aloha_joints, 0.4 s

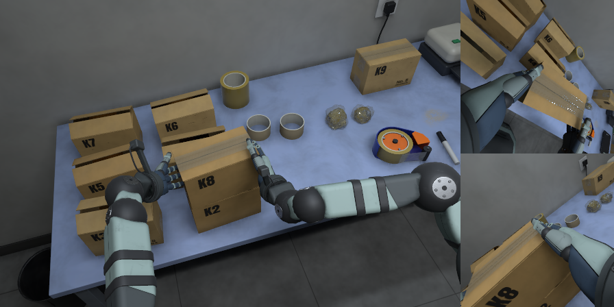R joints 121 -13 76 78 61 38 79, 584 190 250, 61 76 -22, 74 -64 -20, 29, tips 58 73 73, 28 111 90, 6 118 96, -16 112 91. L joints 156 51 22 83 20 -48 52, 576 303 287, 27 -94 -23, -53 -34 78, 27, tips 58 -74 73, 27 -110 92, 6 -118 96, -16 -110 93. Torso joints 592. Camera 34 299 970, 63 -11 -77, -26 -96 -7
[2.721, 0.882, 0.381, 1.447, 0.349, -0.833, 0.903, 0.34, 0.058, -0.074, 0.073, 0.027, -0.110, 0.092, 0.006, -0.118, 0.096, -0.016, -0.110, 0.093, 2.113, -0.227, 1.334, 1.361, 1.073, 0.660, 1.386, 0.35, 0.058, 0.073, 0.073, 0.028, 0.111, 0.090, 0.006, 0.118, 0.096, -0.016, 0.112, 0.091, 0.592]

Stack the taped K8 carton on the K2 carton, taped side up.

[2.695, 0.905, 0.396, 1.428, 0.320, -0.874, 0.898, 0.32, 0.058, -0.074, 0.073, 0.028, -0.117, 0.085, 0.004, -0.111, 0.101, -0.020, -0.117, 0.087, 2.109, -0.200, 1.334, 1.394, 1.029, 0.654, 1.372, 0.37, 0.058, 0.074, 0.073, 0.027, 0.110, 0.091, 0.005, 0.125, 0.090, -0.019, 0.109, 0.093, 0.592]
